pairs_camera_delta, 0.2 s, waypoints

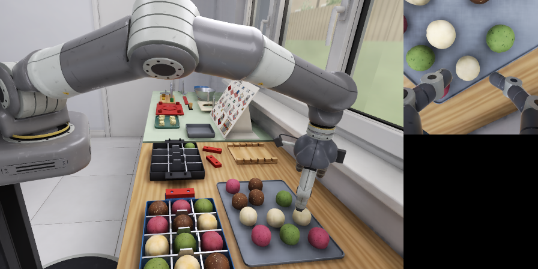R 276 164 646, -6 92 38, 49 -31 82, 54, tips 0 -39 176, 30 125 157, 0 37 178, -30 125 157. Base. Camera 462, 5 -93 -37

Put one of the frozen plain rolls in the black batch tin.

position x=+6 y=+11 z=-5 rotation rx=-0.3 ry=-0.3 rz=-0.8 grip=+1 thumb thumb_x=+0 thumb_y=+0 thumb_z=+0 index index_x=+0 index_y=+1 index_z=-1 middle middle_x=+0 middle_y=+0 middle_z=+0 ring ring_x=+0 ring_y=+0 ring_z=+0 | base forward=+0 left=+0 turn_left=+0.0
